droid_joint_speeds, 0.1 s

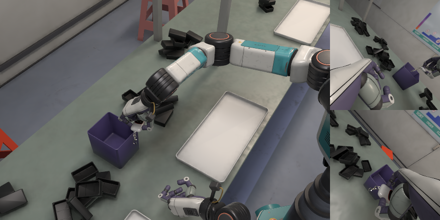R joints 86 45 -69 95 53 -95 74, 634 -237 193, -10 8 -99, 85 -51 -13, 13, tips 18 25 105, 18 72 104, 7 33 70, -8 28 65, -16 31 57. L joints 55 40 -67 114 24 -35 125, 556 -48 139, 9 -94 -33, -96 -16 21, 7, tips 17 -29 104, 18 -67 105, 7 -36 86, -9 -31 78, -18 -32 70. Torso joints 267. Camera 669 436 1020, -12 -66 -74, -98 19 0

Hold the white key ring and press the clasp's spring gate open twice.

[0.21, -0.37, 0.02, -1.20, 0.10, 0.05, -0.34, 0.99, 0.000, 0.000, 0.000, 0.000, 0.000, 0.000, 0.000, 0.000, 0.000, 0.000, 0.000, 0.000, 0.000, 0.000, 0.000, 0.08, 0.35, 0.00, 0.19, 0.22, 0.11, -0.04, 0.92, 0.000, 0.000, 0.000, 0.000, 0.000, 0.000, 0.000, 0.000, 0.000, 0.000, 0.000, 0.000, 0.000, 0.000, 0.000, -0.010]
